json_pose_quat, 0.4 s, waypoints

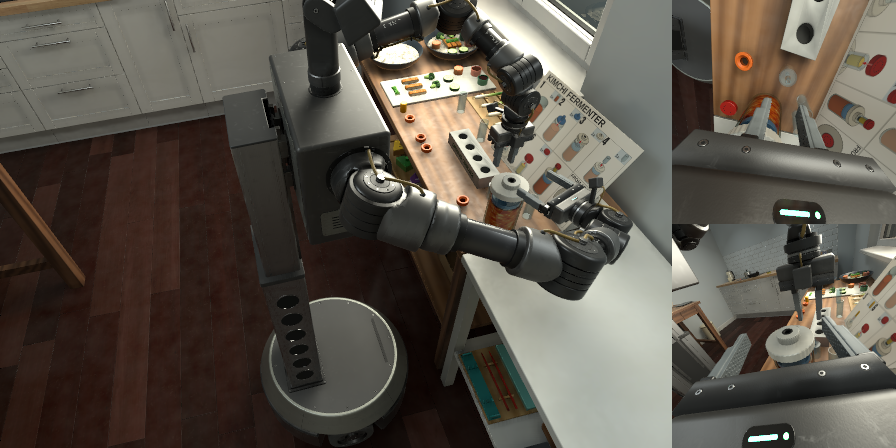R 569 -76 220, -34 94 -7, 94 34 0, 100. L 572 88 166, 0 0 -100, 100 5 0, 36. Base. Camera -103 -843 1099, 12 66 -74, 97 -24 -5
{"right": {"position": [0.569, -0.076, 0.220], "rotation": [0.558, -0.419, -0.598, -0.395], "gripper": 0.100}, "left": {"position": [0.572, 0.088, 0.166], "rotation": [0.000, 0.689, 0.724, -0.002], "gripper": 0.036}, "base": [0.000, 0.000, 0.000]}

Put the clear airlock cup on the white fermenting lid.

{"right": {"position": [0.570, -0.080, 0.243], "rotation": [0.579, -0.404, -0.579, -0.407], "gripper": 0.065}, "left": {"position": [0.576, 0.104, 0.111], "rotation": [0.002, 0.616, 0.788, 0.001]}}
